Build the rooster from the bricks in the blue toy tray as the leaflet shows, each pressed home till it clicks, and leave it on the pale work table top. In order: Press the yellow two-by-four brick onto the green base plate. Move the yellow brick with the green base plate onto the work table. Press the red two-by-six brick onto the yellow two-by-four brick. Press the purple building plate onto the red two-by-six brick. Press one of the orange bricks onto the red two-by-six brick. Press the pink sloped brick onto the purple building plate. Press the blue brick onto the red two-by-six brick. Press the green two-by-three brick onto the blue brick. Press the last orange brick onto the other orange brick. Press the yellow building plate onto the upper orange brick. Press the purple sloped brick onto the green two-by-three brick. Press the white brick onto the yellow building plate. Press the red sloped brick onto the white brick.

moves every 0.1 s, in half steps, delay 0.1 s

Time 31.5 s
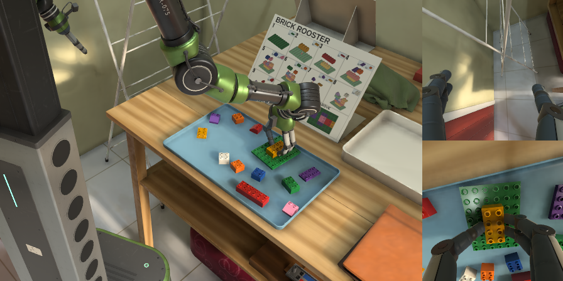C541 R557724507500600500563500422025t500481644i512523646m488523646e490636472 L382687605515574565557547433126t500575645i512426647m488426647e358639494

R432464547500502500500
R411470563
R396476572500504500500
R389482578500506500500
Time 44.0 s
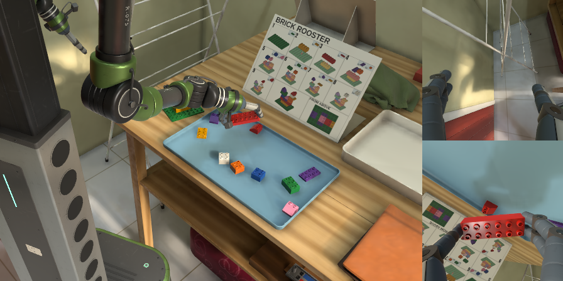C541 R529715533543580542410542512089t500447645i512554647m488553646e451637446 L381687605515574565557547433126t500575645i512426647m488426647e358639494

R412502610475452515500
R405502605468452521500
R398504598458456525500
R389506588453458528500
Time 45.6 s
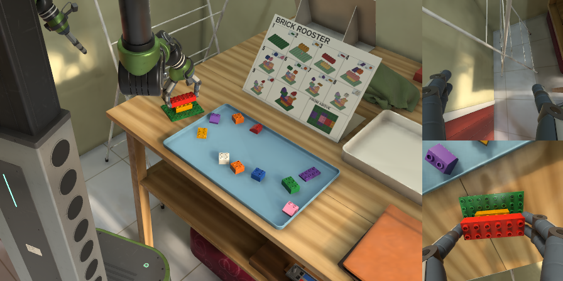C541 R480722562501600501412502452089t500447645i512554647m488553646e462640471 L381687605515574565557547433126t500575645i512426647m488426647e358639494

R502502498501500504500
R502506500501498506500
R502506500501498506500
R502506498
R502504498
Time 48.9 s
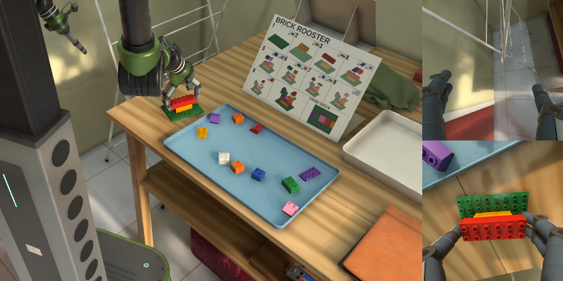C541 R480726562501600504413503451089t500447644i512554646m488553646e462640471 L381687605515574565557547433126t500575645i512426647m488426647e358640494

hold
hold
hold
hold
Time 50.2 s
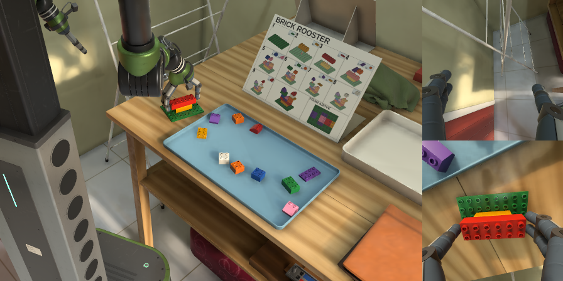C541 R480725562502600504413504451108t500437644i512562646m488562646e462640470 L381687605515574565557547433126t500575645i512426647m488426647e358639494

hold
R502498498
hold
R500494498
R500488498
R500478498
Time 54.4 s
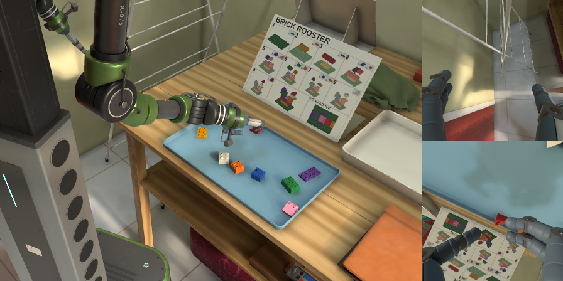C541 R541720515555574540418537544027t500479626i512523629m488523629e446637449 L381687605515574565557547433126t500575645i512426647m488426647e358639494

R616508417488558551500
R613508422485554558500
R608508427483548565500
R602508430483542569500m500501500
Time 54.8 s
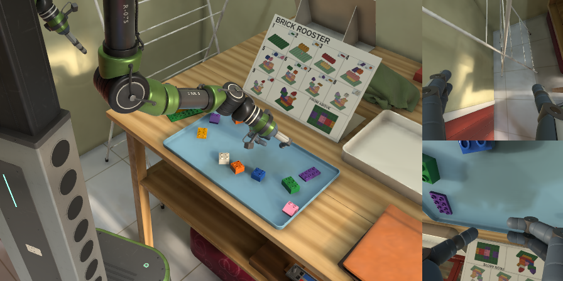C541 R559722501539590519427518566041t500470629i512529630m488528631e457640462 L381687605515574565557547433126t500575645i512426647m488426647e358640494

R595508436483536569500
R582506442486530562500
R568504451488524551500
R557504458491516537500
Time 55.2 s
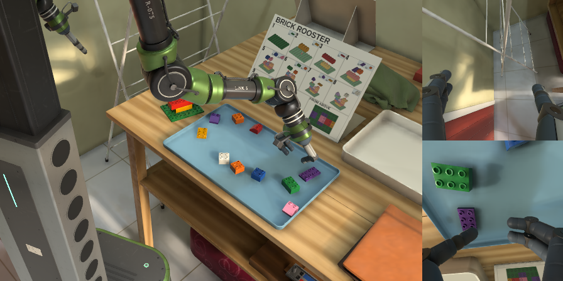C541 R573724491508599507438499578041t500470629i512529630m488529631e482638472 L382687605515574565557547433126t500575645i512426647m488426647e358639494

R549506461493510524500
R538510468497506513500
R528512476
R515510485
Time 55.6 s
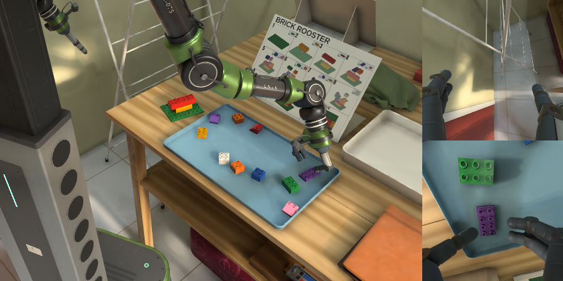C541 R580726485497600505442495581041t500470629i512529630m488529631e496633475 L382687605515574565557547433126t500575645i512426647m488426647e358639494

hold
hold
hold
hold
R498516500
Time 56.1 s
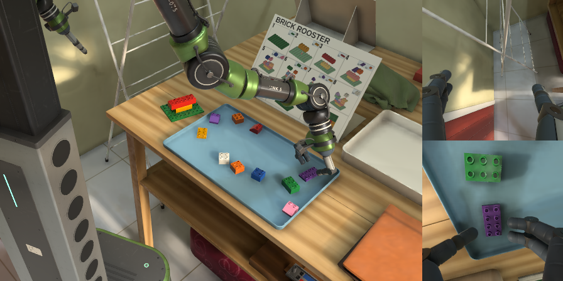C541 R581727484497600504442495581041t500470629i512529630m488529631e498632475 L381687605515574565557547433126t500575645i512426647m488426647e358639494

R498532500
R500540500
R500534498
R500520498
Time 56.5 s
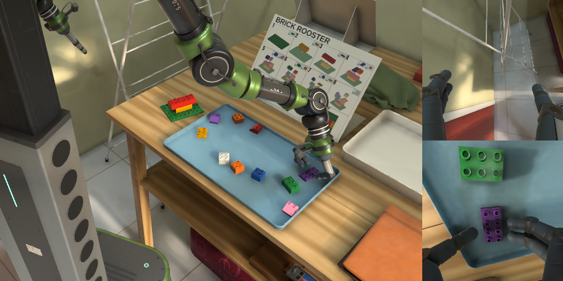C541 R581733485497600504442495581041t500470629i512529630m488529631e502630476 L381687605515574565557547433126t500575645i512426647m488426647e358639494

hold
hold
hold
hold
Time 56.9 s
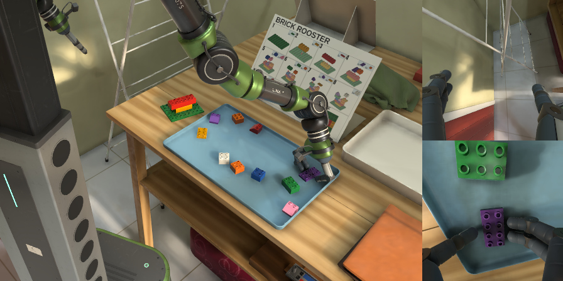C541 R581734484497600504442495581041t500470629i512529630m488529631e503630477 L381687605515574565557547433126t500575645i512426647m488426647e358639494

hold
Rt500505500i500495500m500495500
hold
Rm500495500
Rt500505500i500495500m500495500
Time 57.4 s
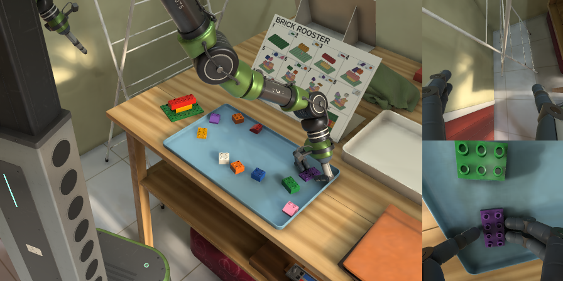C541 R581734484497600504442495581033t500475629i512524630m488524631e503630477 L382687605515574565557547433126t500575645i512426647m488426647e358639494

Rt500505500i500495500m500495500
Rm500495500
Rt500505500i500495500m500495500
Rt500501500i500499500m500499500
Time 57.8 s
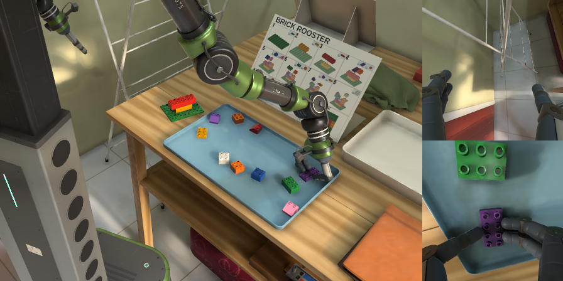C541 R581734484497600504442495581024t500479630i512520631m488520631e503630477 L381687605515574565557547433126t500575645i512426647m488426647e358639494

Rt500503498i500498499m500498498
hold
Rt500504499i500497499m500497499
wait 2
R498498500i500496499m500496499
hold
R498496500
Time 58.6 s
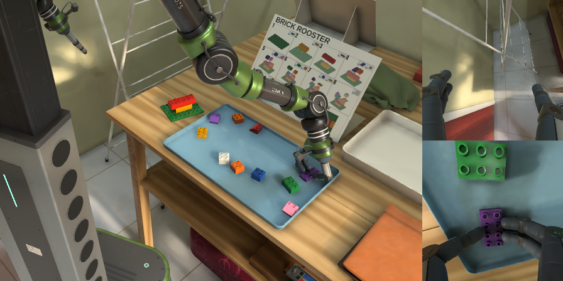C541 R581734484497600504442495581022t500480629i512520631m488520631e503630477 L381687605515574565557547433126t500575645i512426647m488426647e358639494

R498494498
Rt500504498
R500494498t500504498i500496498m500496498
R500492498
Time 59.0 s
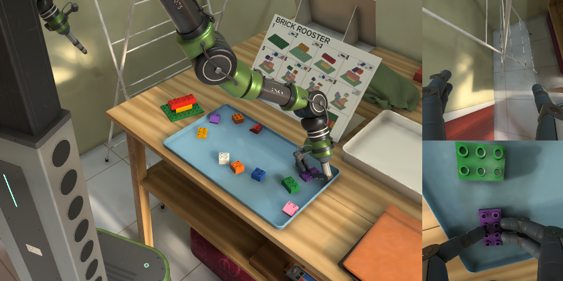C541 R581733484497600504442495581021t500481629i512519631m488519631e502630476 L381687605515574565557547433126t500575645i512426647m488426647e358640494

R500486498t500506497i500495498m500495498
R498480498
R496474501
R486472509
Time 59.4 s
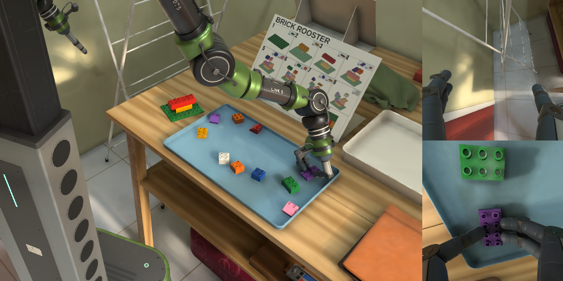C541 R581731484497600504442495581021t500481629i512519631m488519631e500631476 L382687605515574565557547433126t500575645i512426647m488426647e358639494

R469472521
R448476537500502498500
R428480549501504496500
R425484552505508487500t500507496m500494498
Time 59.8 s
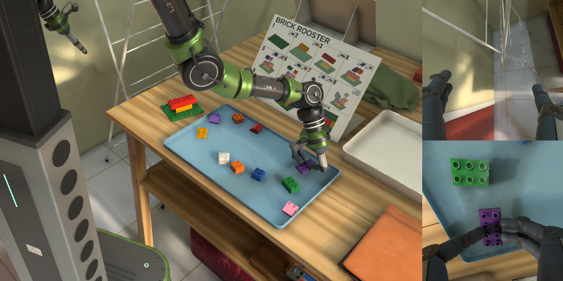C541 R575727490498600504443495582021t500481629i512519631m488519631e491635475 L382687605515574565557547433126t500575645i512426647m488426647e358639494

R426488550509514476500
R424490550515520464500
R419492553524528456500
R410490559533534452500
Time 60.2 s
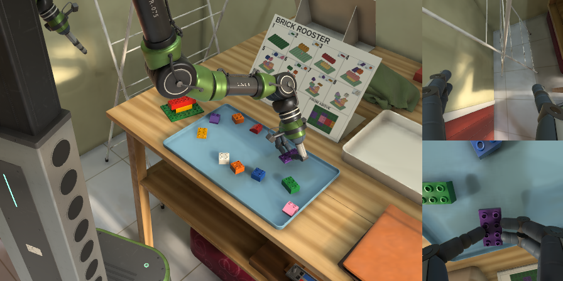C541 R563725499516598511451499587021t500481629i512519631m488519631e473639471 L381687605515574565557547433126t500575645i512426647m488426647e358639494

R405490562543540452500
R401490565553542459500
R401492565561544467500
R403492567565544481500
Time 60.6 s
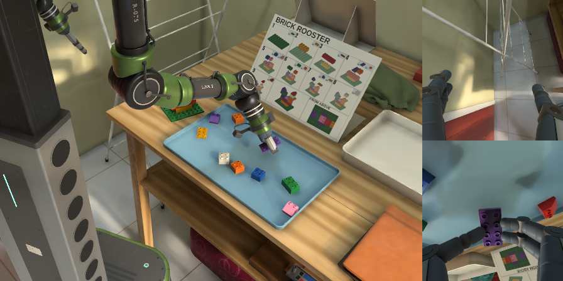C541 R548723510544585528471484594021t500481629i512519631m488519631e456640460 L381687605515574565557547433126t500575645i512426647m488426647e358639494

R404494569569544496500
R404492569568542511500
R402494571564540526500
R402492571557538541500
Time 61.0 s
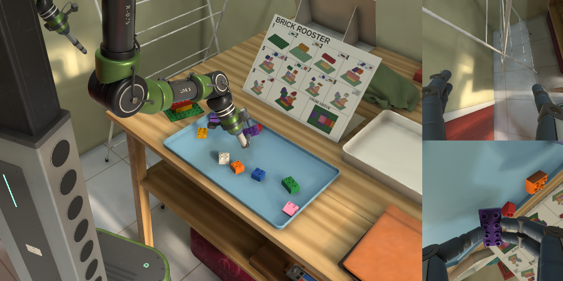C541 R532722522552572545494450586021t500481629i512519631m488519631e450638451 L381687605515574565557547433126t500575645i512426647m488426647e358639494

R405492573550538553500
R407490574537538562500
R409490574524538567500
R411490575508540570500
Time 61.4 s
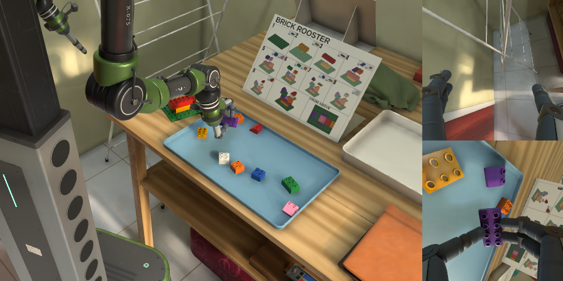C541 R516721533541575552530435570021t500481629i512519631m488519631e452638451 L381687605515574565557547433126t500575645i512426647m488426647e358639494

R411490575494540571500
R412490577479540570500
R412490577468540564500
R416490576460538555500
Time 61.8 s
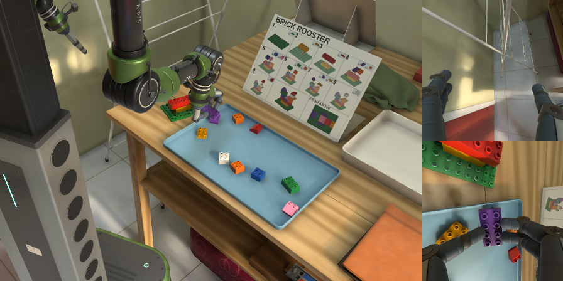C541 R501720545521590538567459562021t500481629i512519631m488519631e461640463 L381687605515574565557547433126t500575645i512426647m488426647e358639494

R419490574454536546500
R427492564454532536500
R438492556458526525500
R446494546469518517500
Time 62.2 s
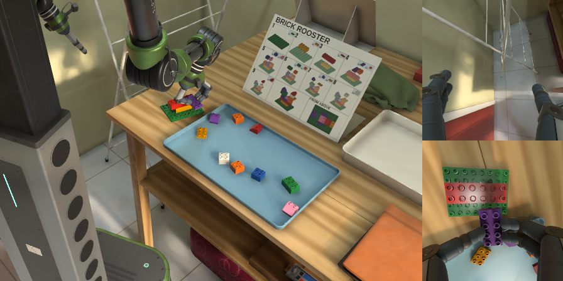C541 R488720556505599511584490554021t500481629i512519631m488519631e469638482 L381687605515574565557547433126t500575645i512426647m488426647e358639494

R451498541480512510500
R459504531489506506500
R470508522
R482508512
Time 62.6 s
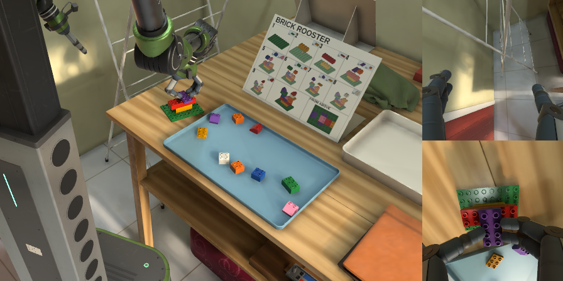C541 R481720561501600501587499550021t500481629i512519631m488519631e471636492 L381687605515574565557547433126t500575645i512426647m488426647e358639494

R491504506500500500500
hold
hold
hold
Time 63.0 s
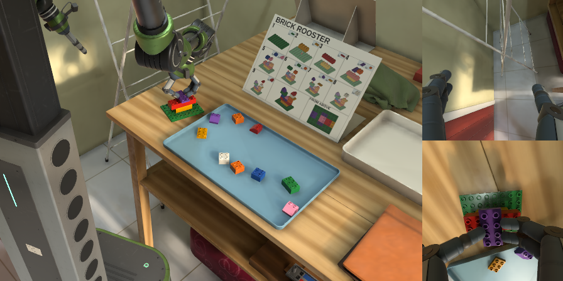C541 R480721562501600501587499550021t500481629i512519631m488519631e471635493 L381687605515574565557547433126t500575645i512426647m488426647e358639494

R500504500
R502508500498500502500
R502510500
R502508500
R500506500
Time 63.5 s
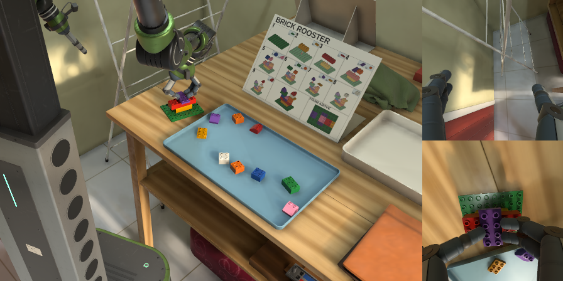C541 R480722562500600500587500550021t500481629i512519631m488519631e471635494 L381687605515574565557547433126t500575645i512426647m488426647e358639494

R500504500
R500506500
hold
hold
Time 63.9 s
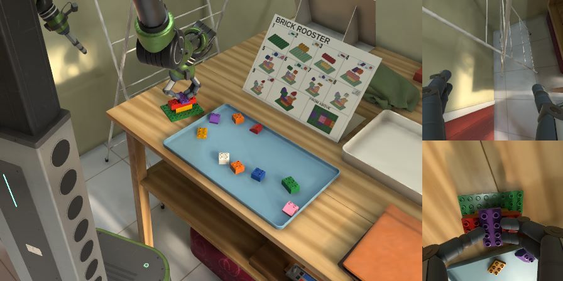C541 R480723563500600500587500550021t500481628i512519631m488519631e472635495 L381687605515574565557547433126t500575645i512426647m488426647e358639494

hold
R500510498500500498500
R499516496
R499520496
R499520496i500494498m500494497
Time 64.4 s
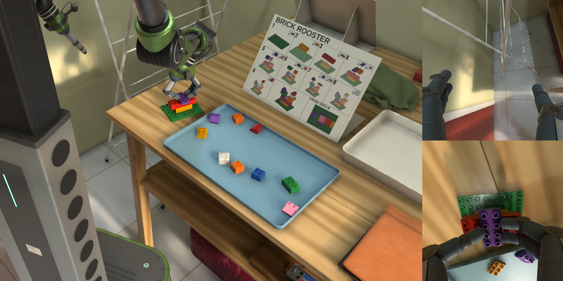C541 R480723563500600500587500550021t500481628i512519630m488519631e472634496 L381687605515574565557547433126t500575645i512426647m488426647e358639494

R499518496t500508497m500493497
Rt500510496i500492497m500492497
R499510496t500512495i500491496m500490496
R499504496i500490496
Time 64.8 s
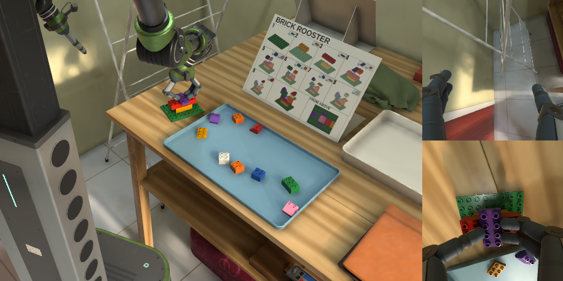C541 R480724563500600500587500550021t500481627i512519630m488519630e472634496 L381687605515574565557547433126t500575645i512426647m488426647e358639494

Rt500513494
hold
hold
hold
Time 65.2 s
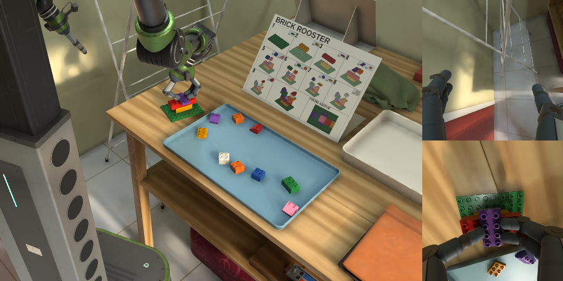C541 R480724563500600500587500550021t500481628i512519630m488519630e471635495 L381687605515574565557547433126t500575645i512426647m488426647e358640494

R499500496t500506497i500495498m500495498
R500498498t500499500i500499500m500499500
Rt500498500i500501500m500501500
R500496498t500497500i500503500m500503500
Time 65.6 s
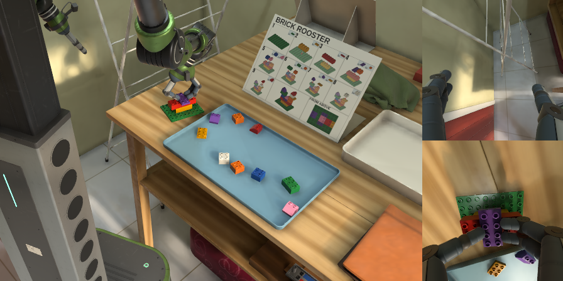C541 R480723563500600500587500550022t500480628i512519630m488519630e471635495 L381687605515574565557547433126t500575645i512426647m488426647e358640494

R499490496t500496500i500505500m500505500
R499482496t500492501i500509500m500509500
R500472498t500491501i500509500m500509500
R500464500t500492501m500507500
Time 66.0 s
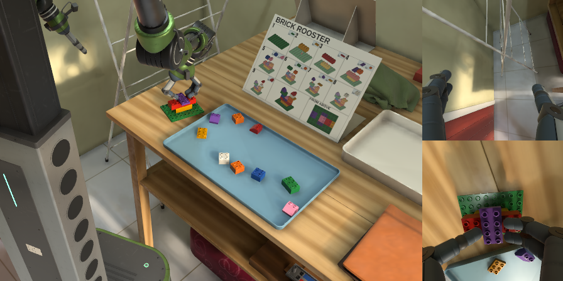C541 R480721562501600500587500550037t500473628i512527630m488527630e471635494 L381687605515574565557547433126t500575645i512426647m488426647e358639494

R500470500t500495501i500504500m500504500
hold
hold
hold
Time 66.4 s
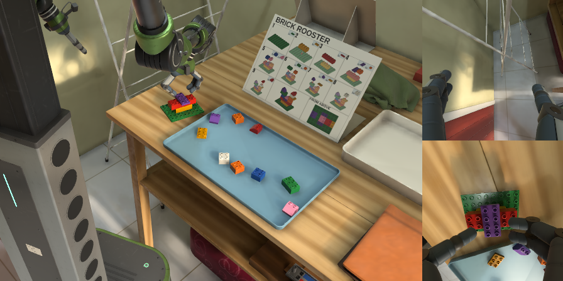C541 R480718563500600500587500550045t500468629i512531630m488530630e471635493 L381687605515574565557547433126t500575645i512426647m488426647e358639494

hold
Rt500498502i500502502m500502502
Rt500488510i500511510m500511510
Rt500473516i500527516m500527516
Rt500464514i500532514m500533514
Rt500470507i500528507m500528507
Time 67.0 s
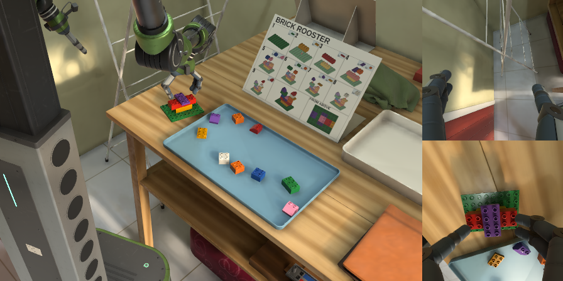C541 R480718563501600500587500550094t500444645i512555646m488555646e471635493 L381687605515574565557547433126t500575645i512426647m488426647e358639494

Ri500515502
Rt500492499i500510499m500510499
hold
hold
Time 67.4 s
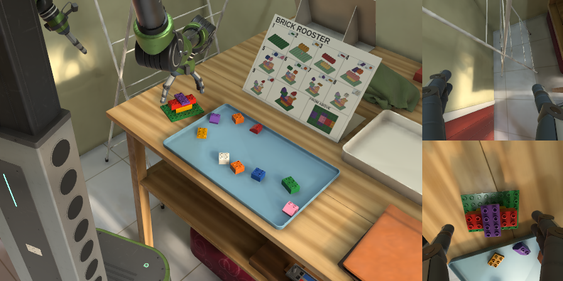C541 R480718563501600500587500550126t500425645i512572647m488573646e471635493 L381687605515574565557547433126t500575645i512426647m488426647e358639494

R511492492t500509500i500491500m500490500
R523486485502502500500t500513500i500487500m500487500
R537486472506504499500t500512500i500488500m500488500
R543490463511508496500t500511500i500489500m500489500
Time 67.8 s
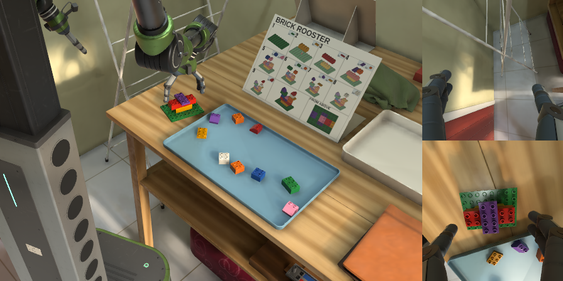C541 R483716561501600501587499549108t500436646i512561647m488562647e471636491 L381687605515574565557547433126t500575645i512426647m488426647e358639494

R547496452521516494500t500511500i500488500m500488500
R548500443533524491500t500511500i500488500m500488500
R551502430542534487500t500511500i500488500m500488500
R555502421550544486500t500511500i500488500m500488500
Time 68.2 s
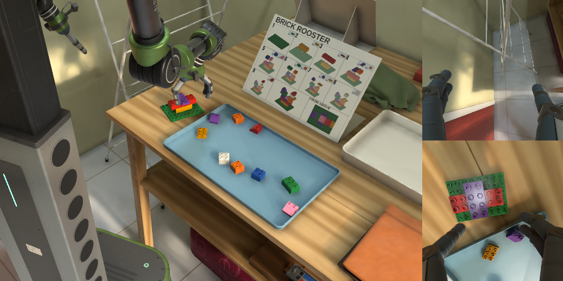C541 R492716553506599516592489537082t500449646i512548647m488549647e467639475 L381687605515574565557547433126t500575645i512426647m488426647e358639494

R558502413552552485500t500511500i500488500m500488500
R557502409553558487500t500511500i500488500m500488500
R558504404547564490500t500512500i500488500m500488500
R558506404542570496500t500512500i500494500m500490500
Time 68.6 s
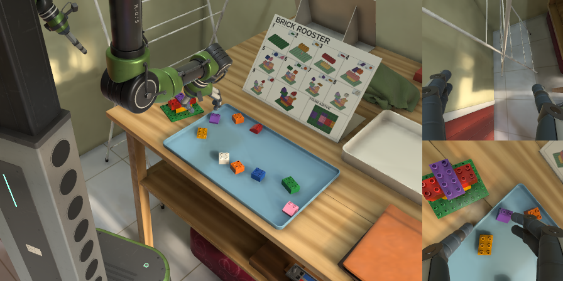C541 R502716539521589539597476502055t500462646i512534647m488535647e453639454 L381687605515574565557547433126t500575645i512426647m488426647e358639494

R559508400531574502500t500505500i500495500m500495500
R559508398522578510500t500502500i500499500m500499500
R559508398511578516500t500507498i500493499m500494499
R557508401503578524500t500503500i500497500m500498500
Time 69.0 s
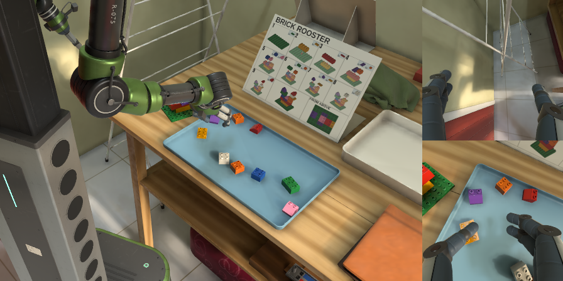C541 R512718523535585540589483458043t500469646i512530647m488529647e439636451 L381687605515574565557547433126t500575645i512426647m488426647e358639494

R556508403492574532500t500508498i500494499m500494499
R554506403483570538500t500499500i500501500m500501500
R550506406479564545500i500501500
R545508409475558548500t500497501
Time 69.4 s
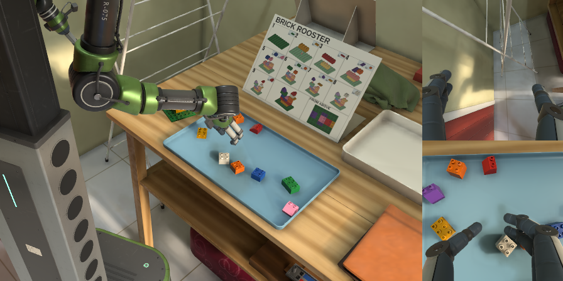C541 R521719506529593521567495426037t500473645i512527646m488527646e439637458 L381687605515574565557547433126t500575645i512426647m488426647e358639494

R537508421475550548500
R529508433476540544500
R521506445481530537500
R513508454487522527500
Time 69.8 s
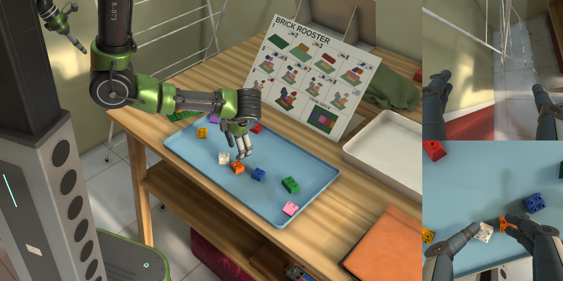C541 R526721494507600504547500412039t500471645i512528646m488528646e449639463 L381687605515574565557547433126t500575645i512426647m488426647e358639494

R505512462491512518500
R500514471
R498512480498502502500
hold
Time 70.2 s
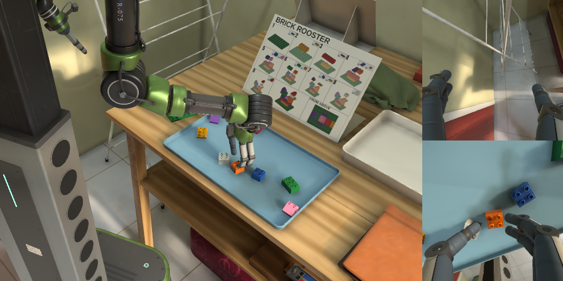C541 R526723489500600500542500409039t500471645i512528646m488528646e453640464 L381687605515574565557547433126t500575645i512426647m488426647e358639494

hold
hold
hold
R500512500
R500524498500498500500
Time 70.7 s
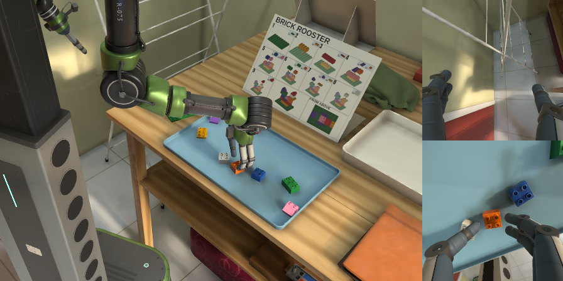C541 R526724488500600500542500409039t500471645i512528646m488528646e453640464 L381687605515574565557547433126t500575645i512426647m488426647e358639494

R500532498
R500528498
R500518498
hold
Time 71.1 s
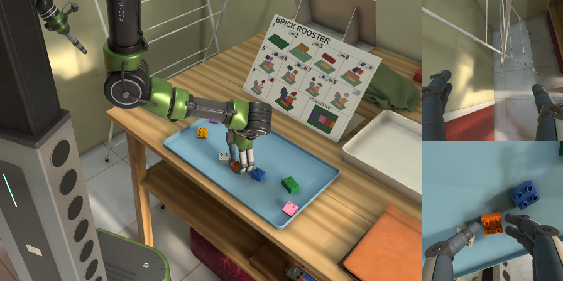C541 R526728488500600500543500410039t500471645i512528646m488528646e455640464 L381687605515574565557547433126t500575645i512426647m488426647e358639494

hold
R498500498
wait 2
Rt500505500i500496500m500496500
hold
Rt500505500i500496500m500496500
